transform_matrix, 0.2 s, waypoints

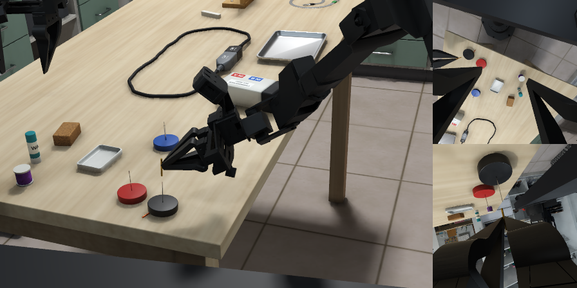R 353 -9 887, -19 90 -40, -98 -19 3, 2. L 301 175 1068, -4 -3 -100, 0 100 -3, 66. Camera -465 -301 1393, 85 22 -48, 22 -97 -5
right matrix: 0.052 -0.981 -0.185 0.353 -0.397 -0.191 0.898 -0.009 -0.916 0.027 -0.400 0.887; gripper: 0.002
left matrix: -0.999 -0.001 -0.035 0.301 0.000 0.999 -0.034 0.175 0.035 -0.034 -0.999 1.068; gripper: 0.066

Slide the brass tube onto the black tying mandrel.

right matrix: 0.052 -0.982 -0.184 0.352 -0.400 -0.189 0.897 -0.009 -0.915 0.027 -0.402 0.886; gripper: 0.000
left matrix: -0.999 -0.001 -0.035 0.301 0.001 0.999 -0.034 0.175 0.035 -0.034 -0.999 1.068
